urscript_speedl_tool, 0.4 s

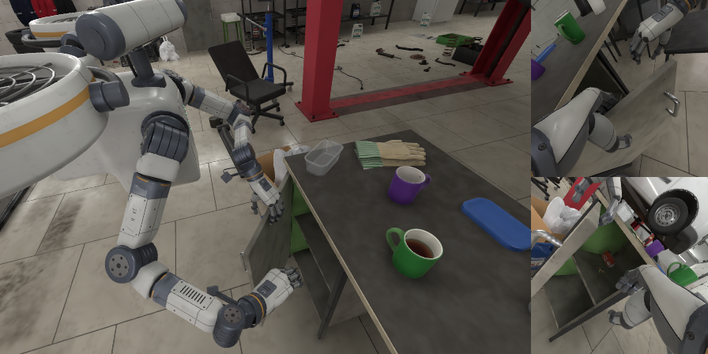R 18 682 283, 39 90 21, 53 -40 75, 45, tips 15 17 124, 21 77 126, 4 77 125, -12 77 121, -28 79 109. L -38 637 508, -12 99 -10, -81 -4 59, 51, tips 15 -14 124, 21 -80 126, 4 -79 125, -12 -80 122, -27 -82 109. Camera 922, -3 67 74, 100 5 0

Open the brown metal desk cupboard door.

speedl(in_tool([0.008, 0.122, 0.078, 0.06, 0.15, 0.57]), a=5) # right
rq_move(135) # right
set_thumb([0.000, 0.000, 0.000]) # right
set_index([0.000, 0.000, 0.000]) # right
set_middle([0.000, 0.000, 0.000]) # right
set_ring([0.000, 0.000, 0.000]) # right
set_little([0.000, 0.000, 0.000]) # right
speedl(in_tool([-0.057, 0.143, -0.003, -0.22, 0.00, 0.66]), a=5) # left
rq_move(125) # left
set_thumb([0.000, 0.000, 0.000]) # left
set_index([0.000, 0.002, -0.002]) # left
set_middle([0.000, 0.000, 0.000]) # left
set_ring([0.000, 0.000, 0.000]) # left
set_little([0.000, 0.000, 0.000]) # left
